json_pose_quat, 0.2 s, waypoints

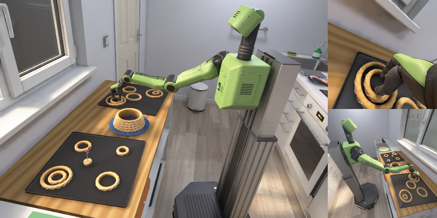R 683 -450 25, 1 -1 -100, 78 -63 2, 21, tips 16 16 126, 16 60 124, 6 44 74, -10 41 66. Base. Camera 519 964 758, -11 -86 -49, -99 8 7
{"arm": {"position": [0.683, -0.450, 0.025], "rotation": [0.009, 0.903, 0.430, 0.004], "gripper": 0.021, "thumb": [0.016, 0.016, 0.126], "index": [0.016, 0.060, 0.124], "middle": [0.006, 0.044, 0.074], "ring": [-0.010, 0.041, 0.066]}, "base": [0.000, 0.000, 0.000]}

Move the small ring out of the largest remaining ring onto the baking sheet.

{"arm": {"position": [0.684, -0.451, 0.036], "rotation": [0.009, 0.905, 0.426, 0.004], "gripper": 0.033, "thumb": [0.016, 0.008, 0.126], "index": [0.015, 0.067, 0.125], "middle": [0.006, 0.043, 0.074]}}
